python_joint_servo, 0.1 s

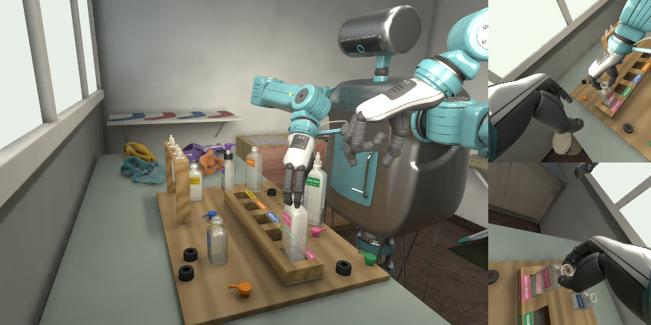R joints 106 -10 -92 85 65 -65 56, 438 202 189, 5 0 -100, 70 71 3, 17, tips 16 30 124, 24 63 125, 6 61 125. L joints 88 91 -49 120 107 -78 20, 386 347 312, -6 -20 -98, -95 30 0, 25, tips 15 -19 124, 15 -74 125, 7 -44 74. Torso joints 300. Base. Camera 749 745 447, -32 -90 -28, -94 33 2
right.servo_j([1.842, -0.166, -1.605, 1.479, 1.140, -1.127, 0.985])
right.gripper.move(0.017)
right.move_thumb(0.016, 0.030, 0.124)
right.move_index(0.024, 0.063, 0.125)
right.move_middle(0.006, 0.061, 0.125)
left.servo_j([1.543, 1.595, -0.855, 2.102, 1.874, -1.366, 0.345])
left.gripper.move(0.025)
left.move_thumb(0.015, -0.019, 0.124)
left.move_index(0.015, -0.074, 0.125)
left.move_middle(0.007, -0.044, 0.074)
torso.move(0.300)
base.move(0.000, 0.000, 0.000)

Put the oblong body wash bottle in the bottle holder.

right.servo_j([1.829, -0.167, -1.616, 1.481, 1.125, -1.120, 0.992])
right.gripper.move(0.002)
right.move_thumb(0.018, 0.049, 0.118)
right.move_index(0.022, 0.053, 0.122)
right.move_middle(0.006, 0.052, 0.121)
left.move_thumb(0.015, -0.018, 0.124)
